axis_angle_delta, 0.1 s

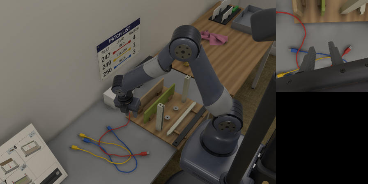R 456 110 163, -6 -22 -97, -97 -22 11, 32. Base. Camera -64 772 1135, 42 -58 -70, -81 -59 0

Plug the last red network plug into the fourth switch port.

position: -3.4 2.4 -0.7; rotation: -0.24 0.02 -0.97 16.5; gripper: 3.2
base: 0.0 0.0 0.0
